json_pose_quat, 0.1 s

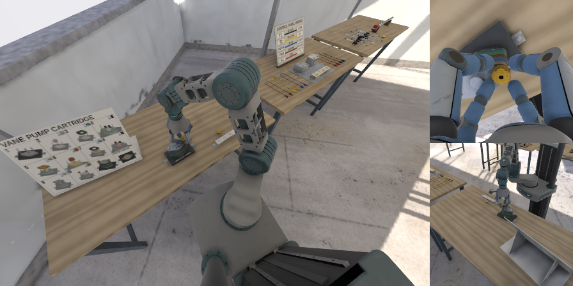R 479 103 111, 0 0 -100, -92 -40 0, 34, tips 0 -27 158, 27 0 157, 0 27 158, -27 0 157. Base. Camera 5 134 718, 51 -23 -83, -41 -91 0
{"arm": {"position": [0.479, 0.103, 0.111], "rotation": [0.001, 0.837, -0.547, -0.001], "gripper": 0.034, "thumb": [0.000, -0.027, 0.158], "index": [0.027, 0.000, 0.157], "middle": [0.000, 0.027, 0.158], "ring": [-0.027, 0.000, 0.157]}, "base": [0.000, 0.000, 0.000]}

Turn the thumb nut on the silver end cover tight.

{"arm": {"rotation": [0.001, 0.832, -0.554, -0.001], "gripper": 0.024, "thumb": [0.000, -0.022, 0.158], "index": [0.023, 0.000, 0.158], "middle": [0.000, 0.021, 0.158], "ring": [-0.023, 0.000, 0.158]}}
